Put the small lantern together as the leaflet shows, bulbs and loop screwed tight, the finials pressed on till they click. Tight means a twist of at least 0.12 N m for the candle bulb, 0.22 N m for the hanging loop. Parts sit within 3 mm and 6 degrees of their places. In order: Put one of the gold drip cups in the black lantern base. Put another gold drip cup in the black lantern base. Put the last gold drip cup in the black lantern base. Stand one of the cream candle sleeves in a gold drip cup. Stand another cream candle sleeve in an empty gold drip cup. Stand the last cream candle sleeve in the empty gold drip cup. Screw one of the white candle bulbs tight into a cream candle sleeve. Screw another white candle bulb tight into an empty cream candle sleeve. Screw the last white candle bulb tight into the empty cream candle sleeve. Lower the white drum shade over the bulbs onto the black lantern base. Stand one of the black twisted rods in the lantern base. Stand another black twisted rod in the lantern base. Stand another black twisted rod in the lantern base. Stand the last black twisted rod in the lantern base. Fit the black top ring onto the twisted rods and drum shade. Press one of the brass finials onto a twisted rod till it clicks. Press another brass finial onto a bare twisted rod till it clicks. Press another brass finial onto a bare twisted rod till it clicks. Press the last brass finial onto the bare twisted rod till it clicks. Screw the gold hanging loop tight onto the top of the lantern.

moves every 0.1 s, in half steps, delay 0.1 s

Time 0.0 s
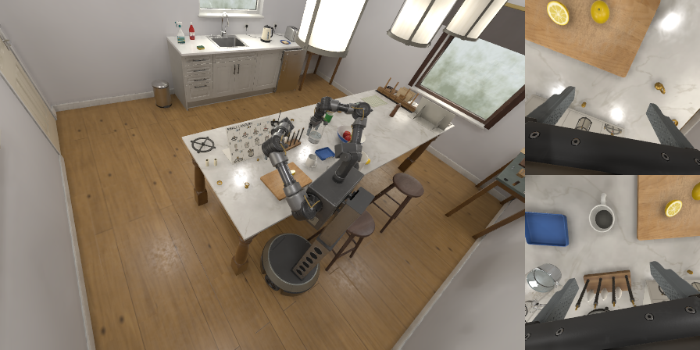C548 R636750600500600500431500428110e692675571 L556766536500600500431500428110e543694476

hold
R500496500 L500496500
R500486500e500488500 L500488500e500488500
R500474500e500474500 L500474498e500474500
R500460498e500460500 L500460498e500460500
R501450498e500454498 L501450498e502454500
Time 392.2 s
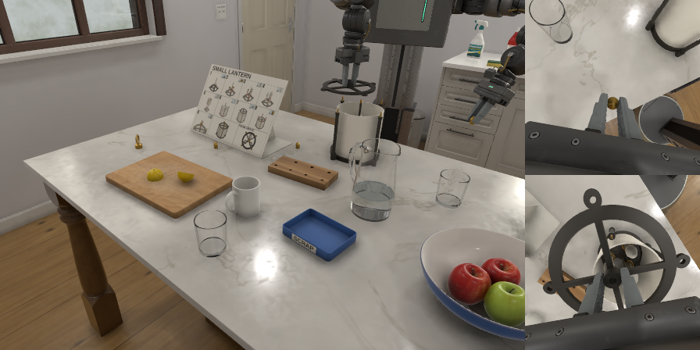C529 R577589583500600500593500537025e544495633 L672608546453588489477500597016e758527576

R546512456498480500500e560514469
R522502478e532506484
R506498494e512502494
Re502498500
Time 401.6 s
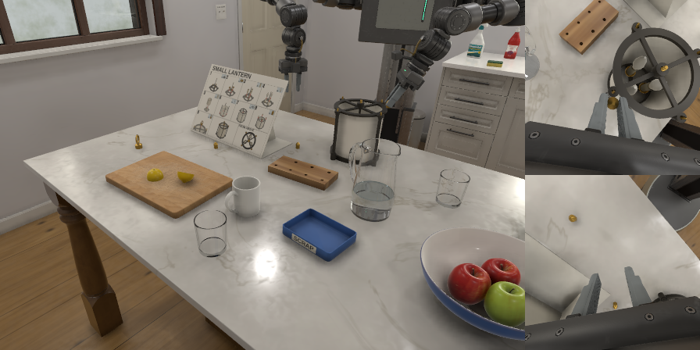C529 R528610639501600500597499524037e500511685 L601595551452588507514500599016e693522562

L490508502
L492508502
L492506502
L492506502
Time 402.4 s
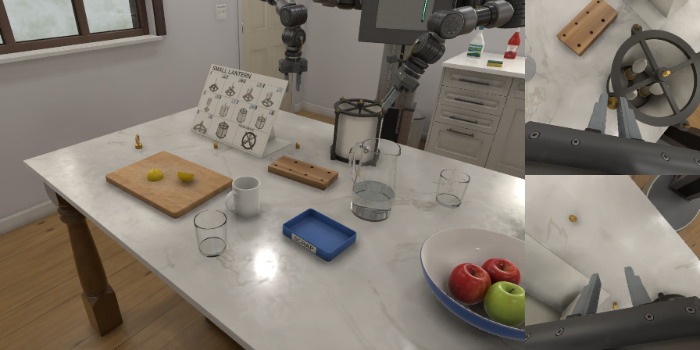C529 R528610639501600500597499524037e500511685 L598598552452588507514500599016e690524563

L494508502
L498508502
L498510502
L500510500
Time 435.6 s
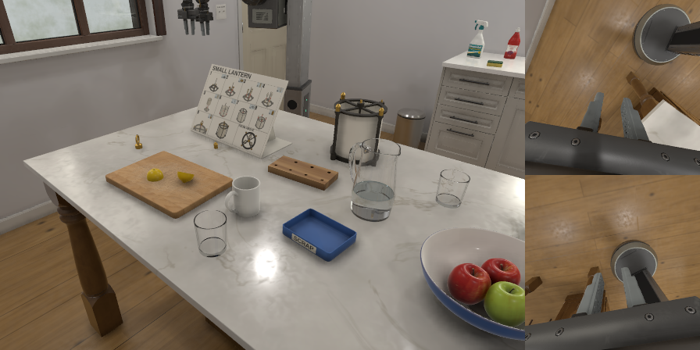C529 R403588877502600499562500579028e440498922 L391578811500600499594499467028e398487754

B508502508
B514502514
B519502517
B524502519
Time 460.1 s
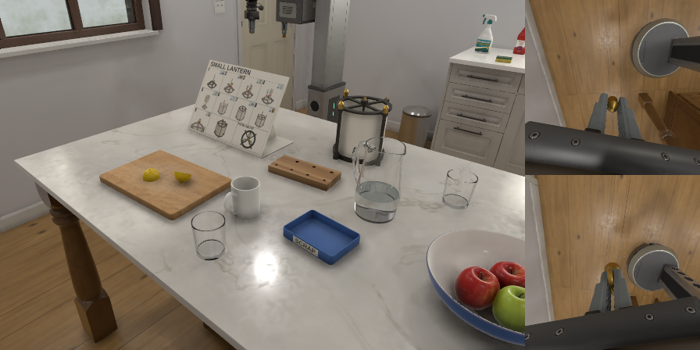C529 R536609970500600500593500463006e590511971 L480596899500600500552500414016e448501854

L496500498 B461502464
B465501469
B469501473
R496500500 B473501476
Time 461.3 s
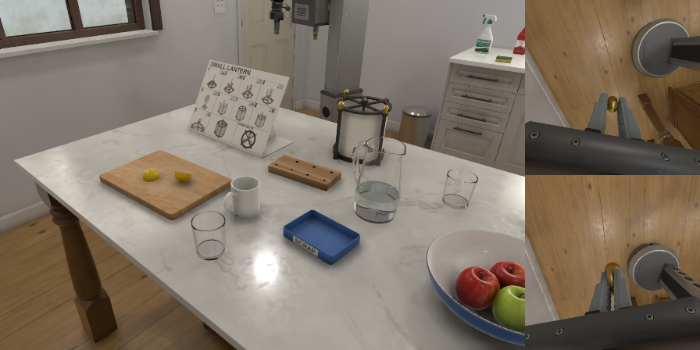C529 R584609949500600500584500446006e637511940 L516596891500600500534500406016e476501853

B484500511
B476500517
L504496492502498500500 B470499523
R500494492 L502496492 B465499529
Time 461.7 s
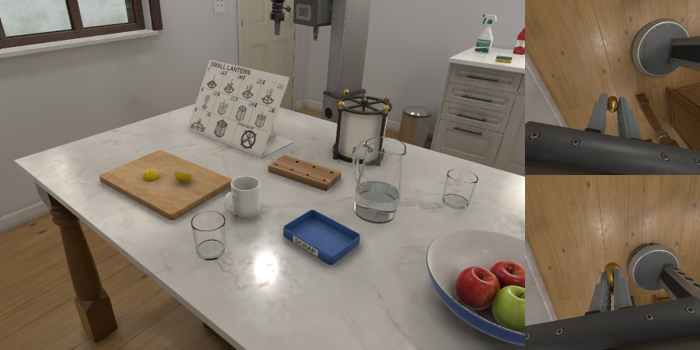C529 R585610945500600499585500447006e638511936 L517597885500600499536499407016e478501846

B459499533
B453498536
B449498540
L502498496 B443497542
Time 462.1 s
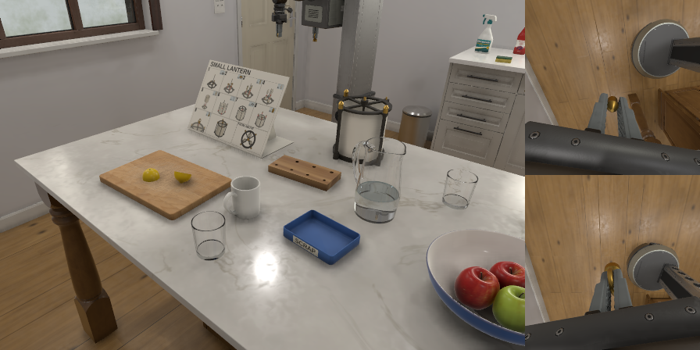C529 R581609930500600500589500455006e635511926 L520597865500600500544500410016e484501823

B439497544
B435497546
B432496548
B430496550
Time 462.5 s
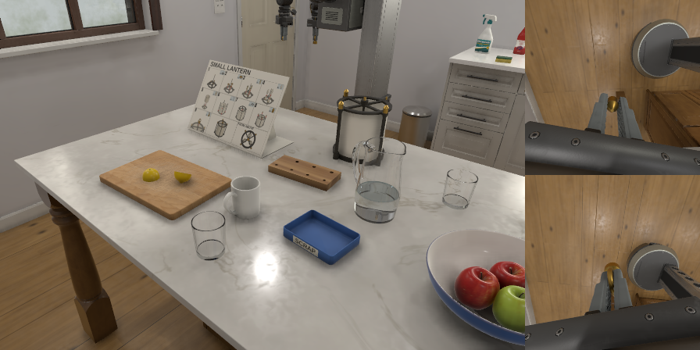C529 R580609908500600500594500466006e634511911 L527597835500600500555500417016e496501789

B428496550
B426496549
B424496552
B424496551
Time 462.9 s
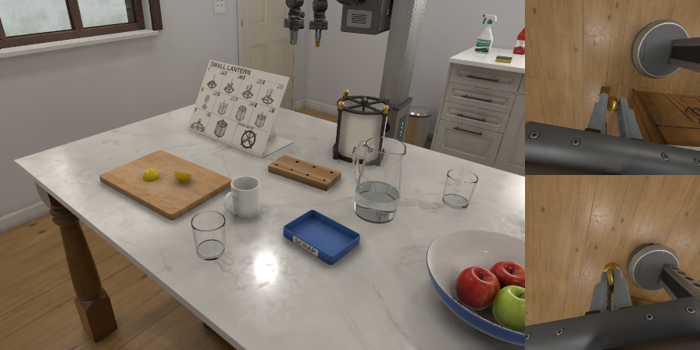C529 R581609881500600500598500481006e634511893 L540597802500600500567500426016e517501751

R502498498 B424496551
B425496551
B427496550
B428496549
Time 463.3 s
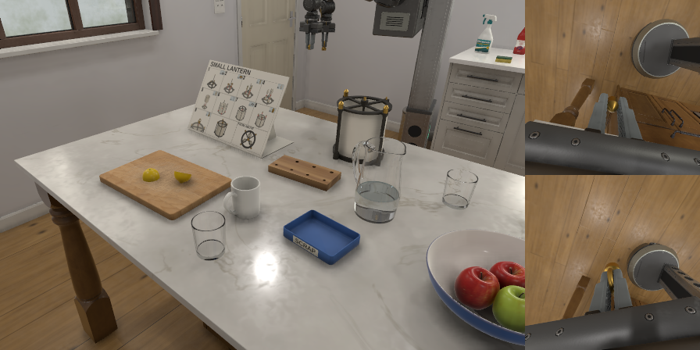C529 R588609854500600500600500496006e638511873 L559596769500600500578500437016e544501716

B430496547
B433496545
B438497541
B440497539
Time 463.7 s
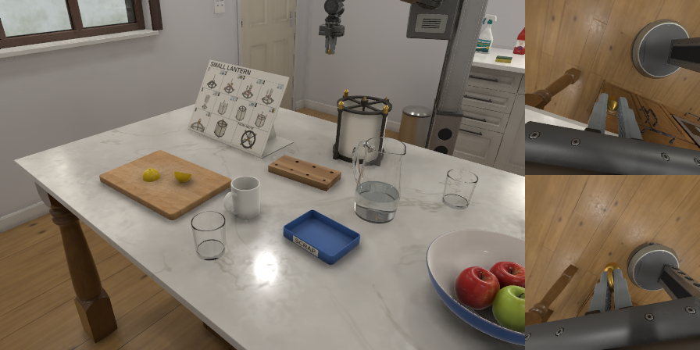C529 R597609830500600500599500511006e644511856 L581596741500600500586500449016e574501687

B445497536
B451498533
R498500502 B455498529
B461498526
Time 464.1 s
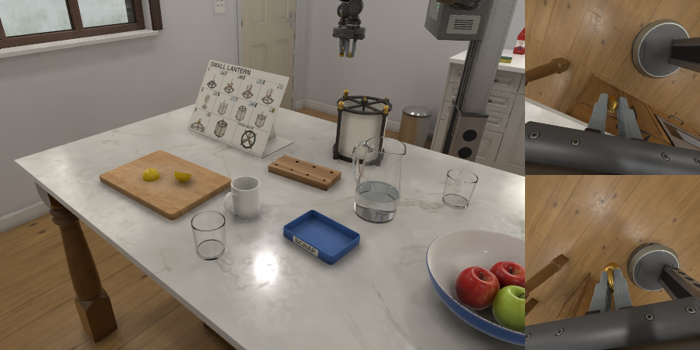C529 R608609812500600500598500522006e651511844 L602596722500600500591500459016e601501667

B466499522
L498500502 B472499516
R500502504 B479499512
B485499509
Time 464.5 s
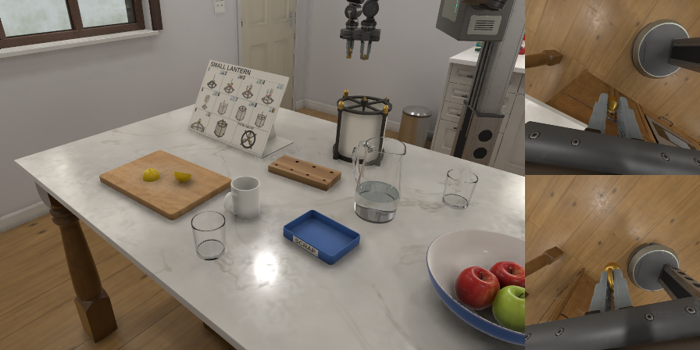C529 R616609801500600500596500529006e656511836 L616596712500600500594500466016e618501656

R498502502 B492499504
L496502502
hold
hold
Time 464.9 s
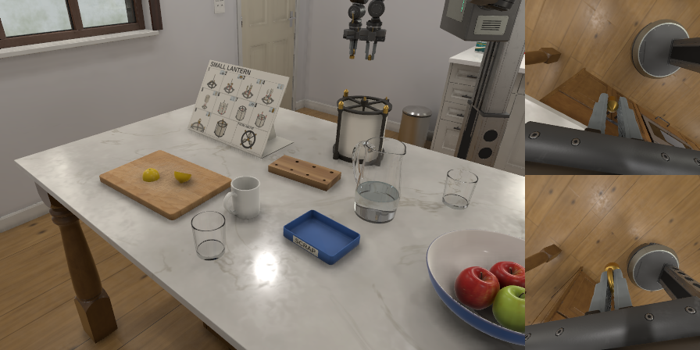C529 R619609800500600500595500530006e659511835 L620596710500600500594500467016e623501655

hold
hold
hold
hold
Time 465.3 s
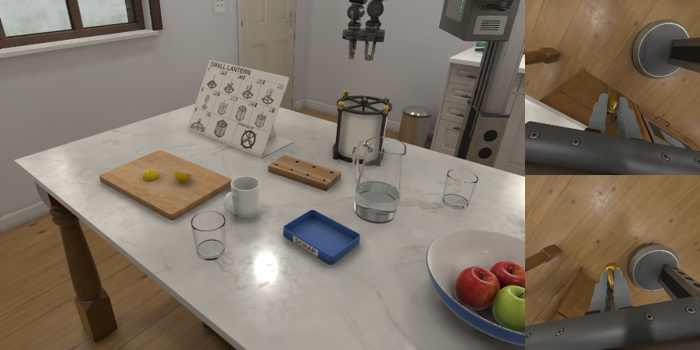C529 R618609800500600500595500530006e659511835 L619596710500600500595500467016e623501655

hold
hold
R524500506500498500500 L504490512
R552498515500496500500 L510480524500502500500
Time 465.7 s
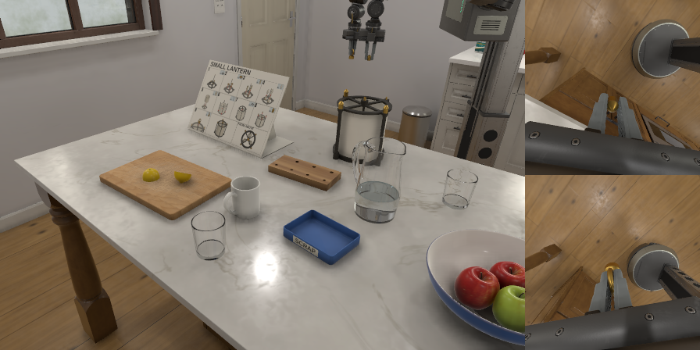C529 R618609799500600500595500530006e658511835 L619596710500600500595500467016e623501654

R578498523500492500500 L514474530500504500500
R586498527500492500500 L514478526
R578500523500492498500 L508486518
R558500517500494498500 L502494506
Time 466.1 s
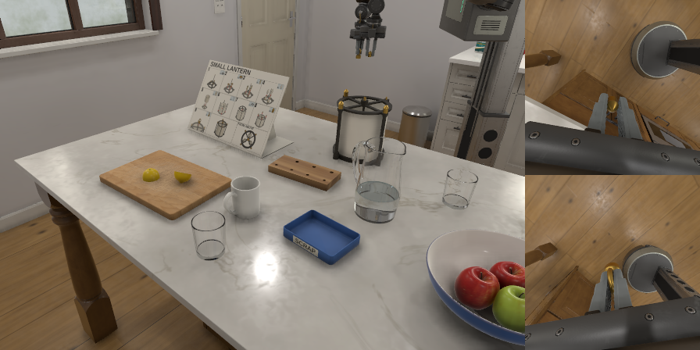C529 R630609803499600500594501534006e667511843 L621593715500600500594500466016e625499658

R530500506
hold
hold
hold
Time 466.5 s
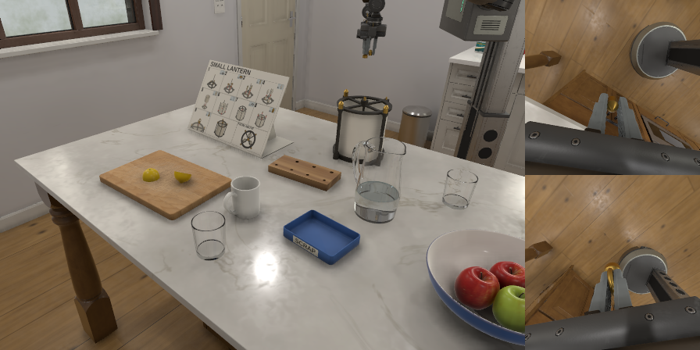C529 R638609805500600500593500537006e672512847 L622592715500600500594500466016e625498659

hold
hold
hold
hold
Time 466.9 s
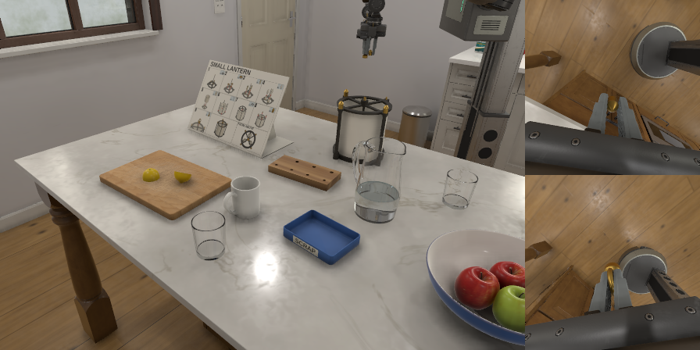C529 R638609805500600500593500537006e672512847 L622592716500600500594500466016e625498659

hold
B501500502
B504500509
B509500519
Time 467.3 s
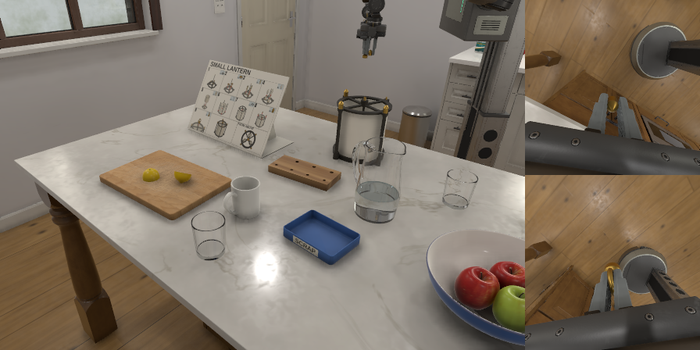C529 R638609805500600500593500537006e672512847 L621592715500600500594500466016e625498659

L498500498 B514500532
R494502496 B518501545
L494502494 B522501556
B526502565
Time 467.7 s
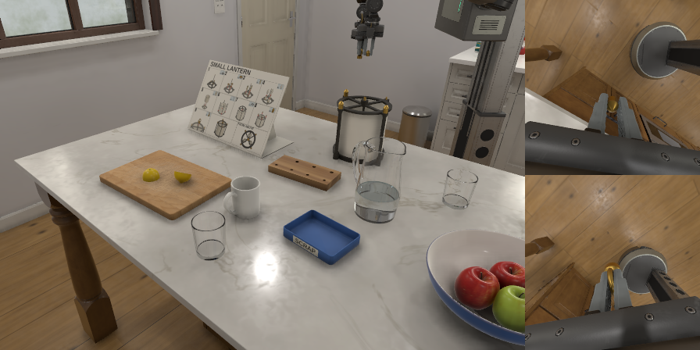C529 R627609799500600500590500543006e657512843 L616592709500600500596500472016e623498652

R498498496 B530503574
L500500496 B533503581
R498498496 B536504585
B538504589
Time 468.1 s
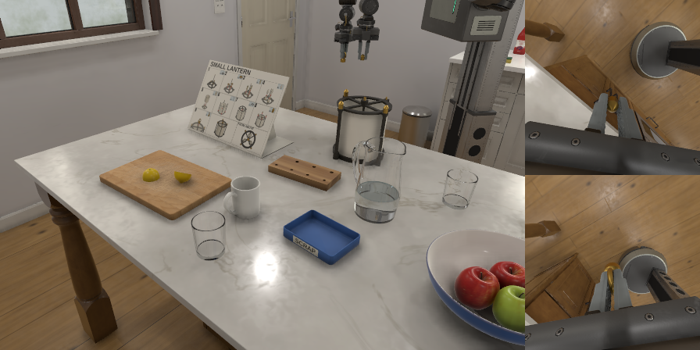C529 R599609778500600500581500558006e622512826 L605592687500600500599500490016e622498632

B539505591
L502500496 B540505591
B540505588
B539505584
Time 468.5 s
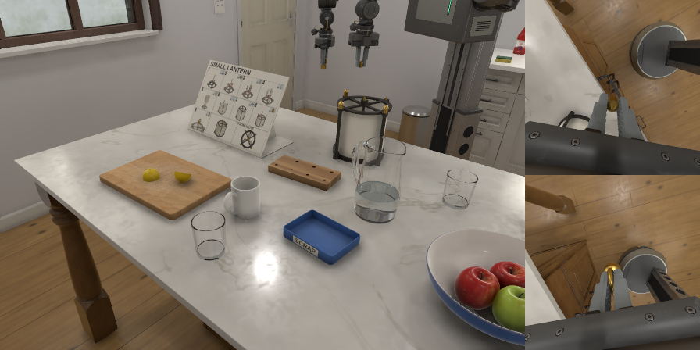C529 R569610740501600500564500577006e579512793 L598592654500600500599500515016e628498605

B538505582
B536505576
B534504569
L502498502 B531504562
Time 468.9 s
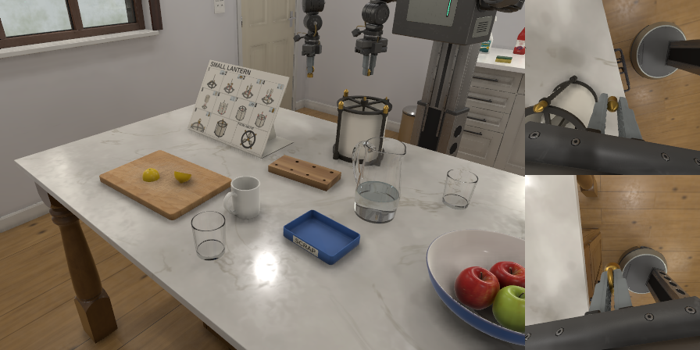C529 R549610698500600500544500590006e547512752 L598592621500600500592500538016e639498581

B527503554
B523503546
R504498506 B519503538
B515502529
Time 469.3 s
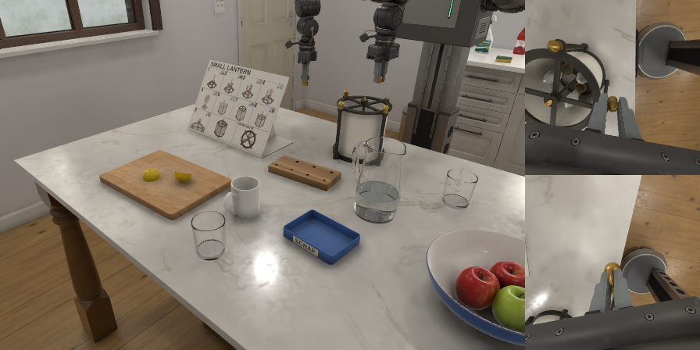C529 R542610665500600501528499596006e530512718 L603592598500600500584500554016e650498566

R502498506 B510502519
L500498504 B505502510
R500498506 L498498506
hold
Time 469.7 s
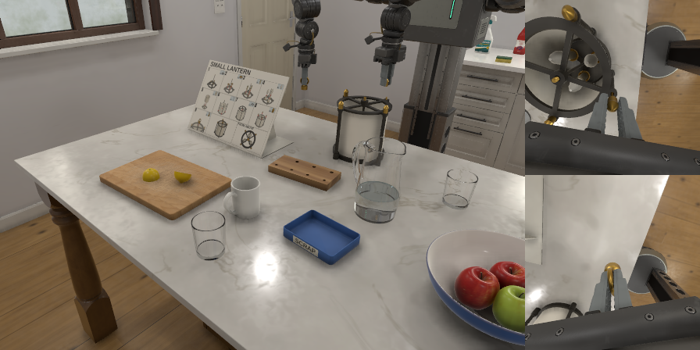C529 R540610653500600501522499598006e525512705 L605592589500600500581500559016e654498561

hold
hold
hold
hold
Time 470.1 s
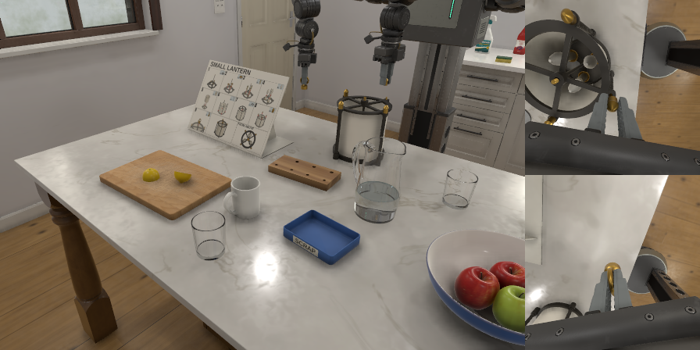C529 R540609654500600500522500598006e525512705 L605592590500600500581500559016e654498561

hold
hold
L502500502 B500500500
L506510496
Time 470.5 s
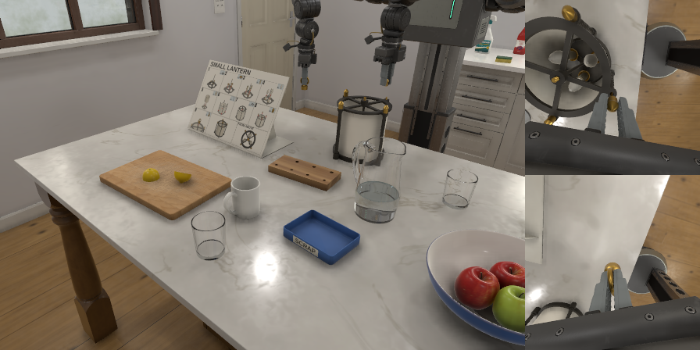C529 R540609653500600500522500598006e525512705 L606592590500600500581500559016e654498561

L510520490
L512524488
L512520490
L508512494
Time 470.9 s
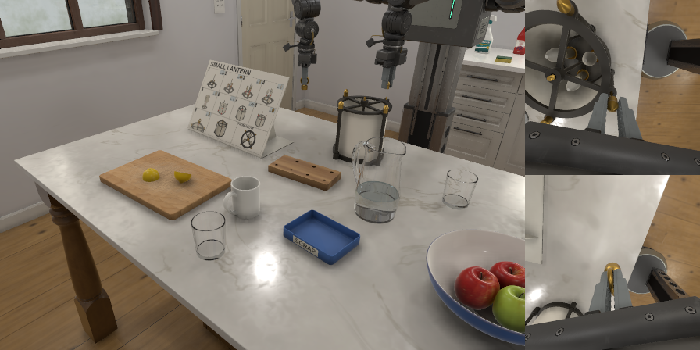C529 R540609653500600500522500598006e525512705 L607595588500600500581500559016e655501559

hold
hold
hold
hold
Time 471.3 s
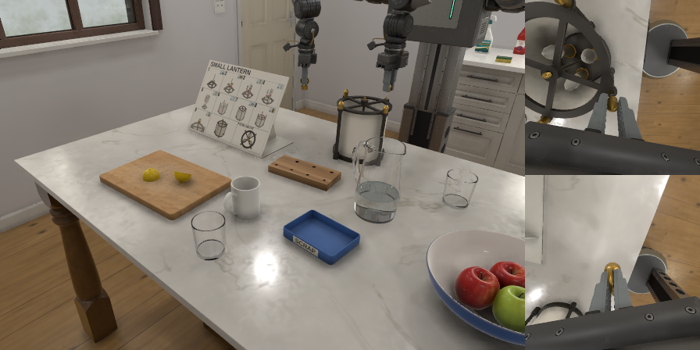C529 R540609654500600500522500598006e525512705 L608597588500600500581500559016e655502559

hold
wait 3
L500502500
L500506500
L498510500
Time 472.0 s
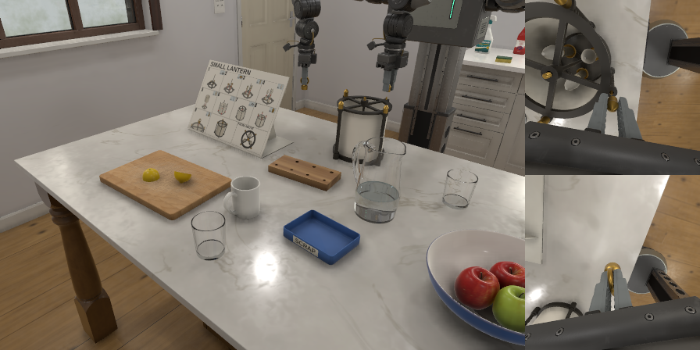C529 R540609654500600500522500598006e525512705 L608597588500600500581500559016e655502559

L498512500
L498512500
L500510500
L500510500500500502500
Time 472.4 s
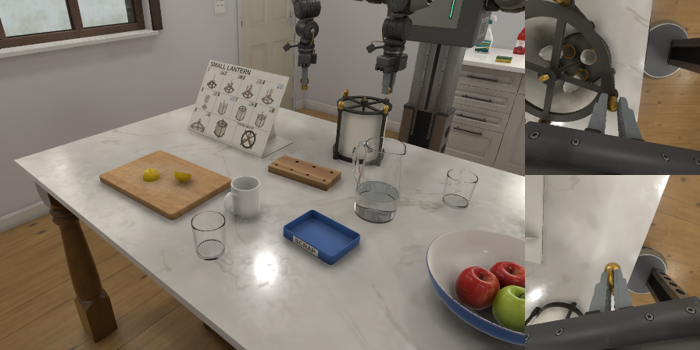C529 R540609653500600500522500598006e525512705 L607599588500600500581500559016e655503559

L500512500
L500512500
L500512500
L500510500
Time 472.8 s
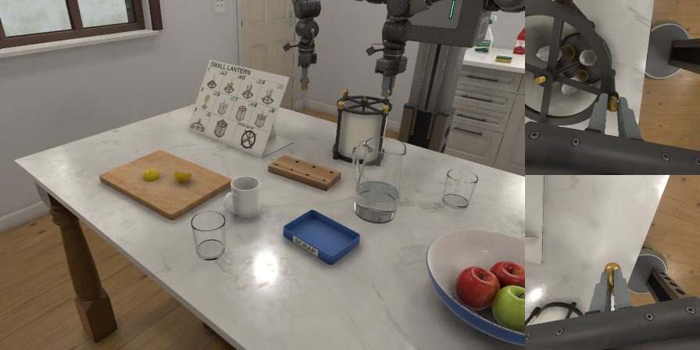C529 R540609653500600500522500598006e525512705 L607601588499600500581500559016e655505558

L502510502
L502510502
L502512500
L500512500
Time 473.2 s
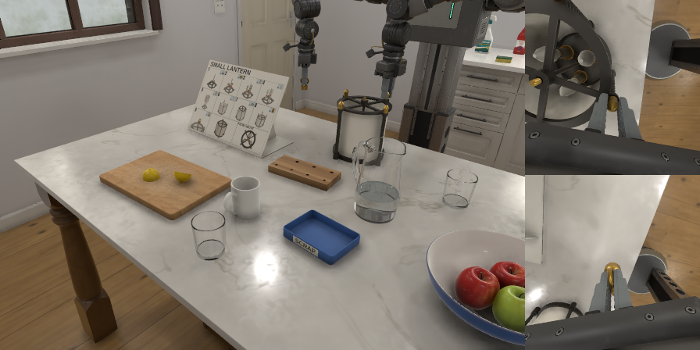C529 R540609653500600500522500598006e525512705 L607604588499600500581501559016e654507558

L500516500
L500518500
hold
hold
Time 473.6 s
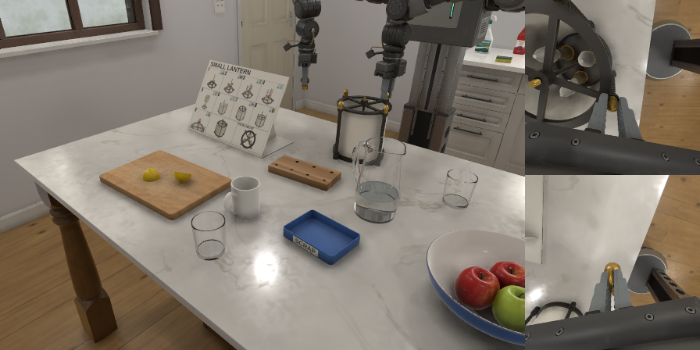C529 R541609654500600500522500598006e525512705 L607604588499600500581501559016e654507558

L502516498
hold
hold
L502510498
L502504498500500498512
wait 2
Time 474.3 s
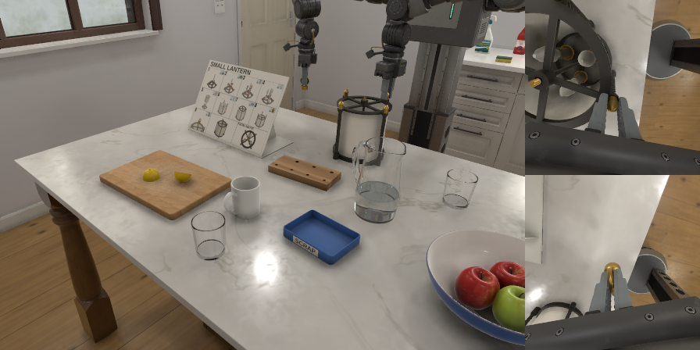C529 R540609654500600500522500598006e525512705 L607604588499600500581501559016e654507558

hold
R502498500500498500500 L502494502
R504496494500492500500 L502470502
R508494488500484500500 L504446498502500500500
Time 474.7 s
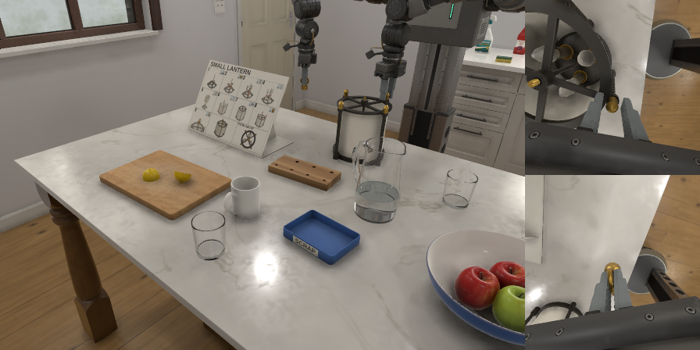C529 R540609653500600500521500598006e525512705 L607604588500600500581500559028e654507559

R512490478500472500500 L524448482502496498500
R516488470500460500500 L550468465502490498500
R520484460500448500500 L577496449500484498500
R524480454500440500500 L591516439500482500500
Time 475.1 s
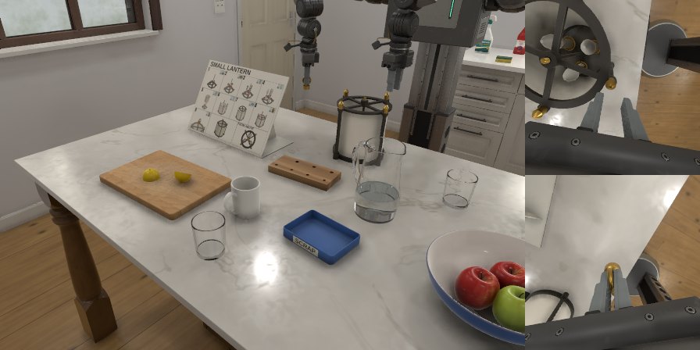C529 R542608649500600500500500600006e525511701 L613595584500600501578499562028e659501555

R527478448500434500500 L597526435500482500500
R527478448500430500500e515474444 L595528435500482500500e589514445
R527478448498428500500e517472442 L595528437500482500500e594512451
R529478448498428500500 L595528439500482498500
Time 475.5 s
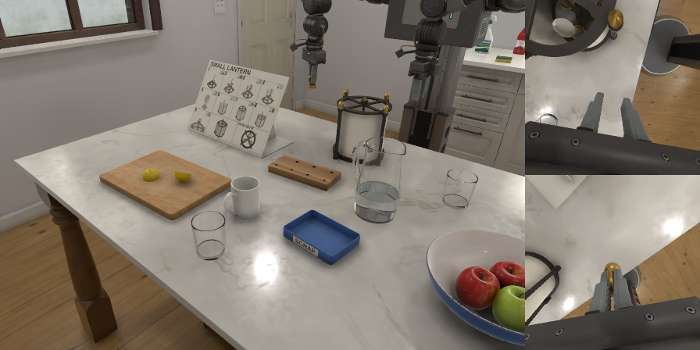C529 R548604639500600501455499589006e527507690 L631600571500600500570500571028e676503543

R529478448498428500500 L595528439500482498500
R529476446500428500500 L593528437500482500500
R527478446500428500500 L593526437500482500500
R529478446500428500500 L587524441500484500500
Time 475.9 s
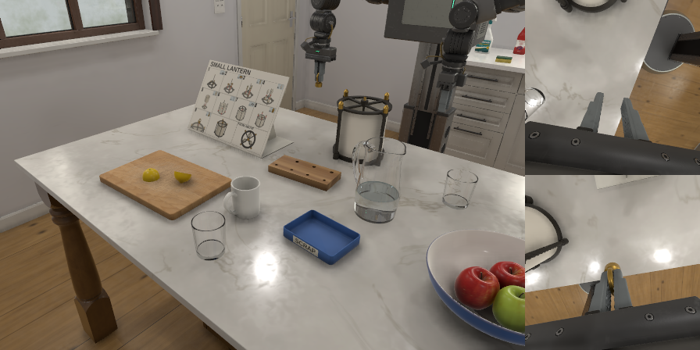C529 R553599629500600500418500557006e531503680 L650606559500600501561499580028e695507535

R529478448498428500500 L568520455500486500500
R527476448498428500500e531472450 L548514468500490500500
R525478450500430500500 L526506484
R525478450500430500500
